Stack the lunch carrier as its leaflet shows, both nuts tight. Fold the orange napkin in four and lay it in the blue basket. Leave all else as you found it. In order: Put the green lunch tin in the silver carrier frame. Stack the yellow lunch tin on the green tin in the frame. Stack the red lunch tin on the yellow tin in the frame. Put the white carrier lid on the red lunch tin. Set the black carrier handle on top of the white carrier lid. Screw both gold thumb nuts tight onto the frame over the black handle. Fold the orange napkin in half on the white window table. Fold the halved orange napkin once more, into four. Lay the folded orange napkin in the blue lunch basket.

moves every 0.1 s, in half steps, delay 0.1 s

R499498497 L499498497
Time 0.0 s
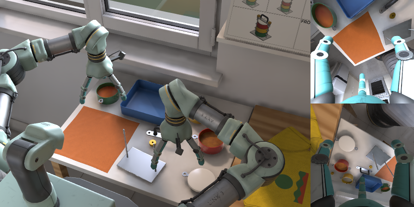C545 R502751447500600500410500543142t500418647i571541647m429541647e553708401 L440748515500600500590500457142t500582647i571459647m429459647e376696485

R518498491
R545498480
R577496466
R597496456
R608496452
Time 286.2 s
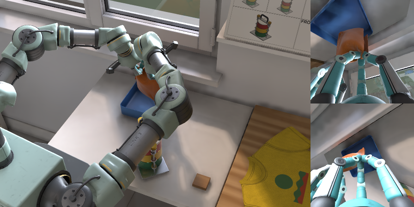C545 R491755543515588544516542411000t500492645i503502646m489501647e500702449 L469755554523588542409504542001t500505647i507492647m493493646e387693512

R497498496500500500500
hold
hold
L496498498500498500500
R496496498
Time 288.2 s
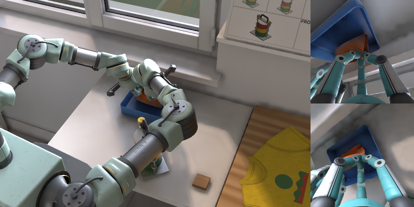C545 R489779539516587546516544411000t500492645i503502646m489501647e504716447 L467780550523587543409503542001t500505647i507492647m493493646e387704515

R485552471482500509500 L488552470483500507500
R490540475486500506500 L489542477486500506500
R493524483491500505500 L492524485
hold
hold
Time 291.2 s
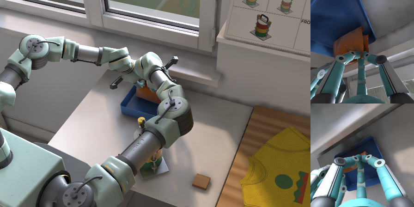C545 R492773547518584551518549414000t500492645i503502646m489501647e501715449 L470773558526584548409503542001t500505647i507492647m493493646e389703514

R495512491500496500500 L494512486500496500500
R493528483500492500500 L489528477500492500500
R490540475497492501500 L486540469497492501500
R488542470495496502500 L486540469495496502500
R486540469492500503500 L485540471492500503500
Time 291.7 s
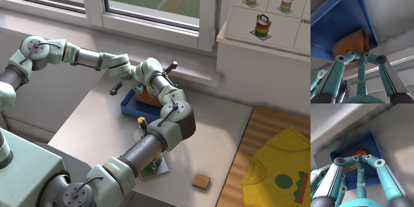C545 R491779544515585551521547414000t500492645i503502646m489501647e504718447 L468780553523585548408504538001t500505647i507492647m493493646e389705514

R486540469489502504500 L486540473489502504500
R486542473486504506500 L487542476486504506500
R489542477483506507500 L490542480483504507500
R490538480483504507500 L492538485483504507500
R491532482486504506500 L494534486486504506500
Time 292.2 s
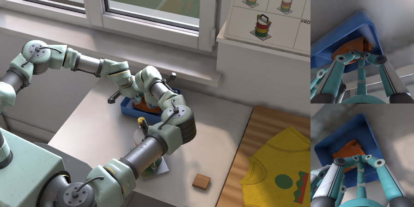C545 R488789538513590541516539409000t500492645i503502646m489501647e503722448 L466790548520590538409504540001t500505647i507492647m493493646e389711515

L494518490
R496506494
L497498496
hold
hold
R499496497t500518489i475486479m530488479 L498496499
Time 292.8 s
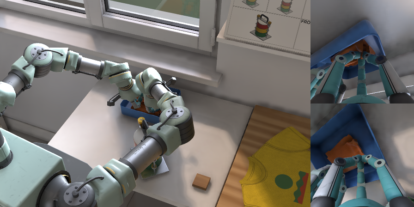C545 R488792537512592537514536408000t500492645i503502646m489501647e502723449 L465793547519592535409503541001t500505647i507492647m493493646e389713515

R499494497t500510493i484491486m522493486 L498494499t500487491i483513487m517513487
R499492497t500496498i502501496m505502495 L498492499t500504497i499504496m501503496
Rt500486501i515509500m492509499 Lt500516500i511497500m489496500
R499492497t500485502i517511501m490511500 L497492496t500518500i514495501m487494501
R499488497498500499500t500488503i515510502m488510502 L497490496498500499500t500515501i513494502m487493502
R498464499490500502500t500496501i507504501m494504501 L498472499492500503500t500506500i506497501m494497501
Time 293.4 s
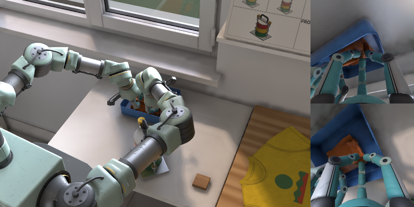C545 R488792536512592537515536408019t500481646i514508645m485508645e503723448 L465792547519592535409503541019t500518646i514491646m485491646e389712515

R497436496481500506500 L496450498487500505500t500501500
R494406481474500512500i499500500m500499500 L493424492480500508500t500499500
R486392460471500515500 L482410482477500511500
R481396433469500514500m501500500 L469408467474500512500t500499500
R478410413467500513500 L454418453474500512500
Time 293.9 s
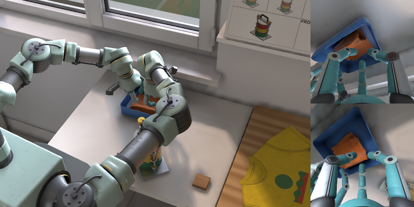C545 R487777533506597524513523404031t500476647i520512646m479511646e500712450 L464780546515596524409504541031t500524646i520489647m480488647e389706514

R478428409469500514500 L445430444473500509500
R479440419472500511500 L439440442475500510500m501500500
R486464446481500506500 L442448445475500510500
R493482472 L450456451480500510500
L469472467486500506500
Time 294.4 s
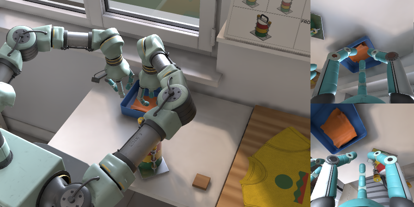C545 R482761515497600502512502401031t500476647i520512646m480512646e502699445 L451764533506600503408504540031t500523646i520489647m480488646e379693515

L486486484
hold
hold
L498498499
hold
